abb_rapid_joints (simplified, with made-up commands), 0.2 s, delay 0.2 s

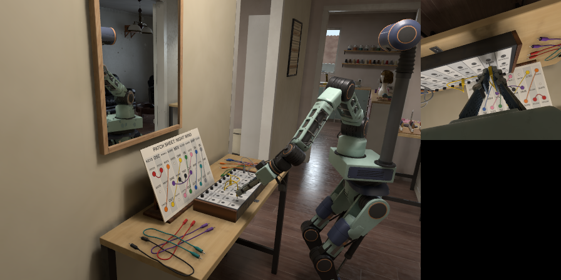R joints -55 51 -8 87 -58 43 116, 581 348 902, 65 -27 -71, 38 93 0, 11. Torso joints 360. Base. Camera 622 1502 1450, 8 -96 -28, -99 -9 3
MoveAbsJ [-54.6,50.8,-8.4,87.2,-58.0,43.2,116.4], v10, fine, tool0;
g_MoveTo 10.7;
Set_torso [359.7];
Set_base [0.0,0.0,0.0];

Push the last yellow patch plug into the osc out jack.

MoveAbsJ [-54.7,51.6,-9.1,88.1,-58.9,41.1,118.5], v40, fine, tool0;
g_MoveTo 0.0;
Set_base [-0.1,0.2,0.0];
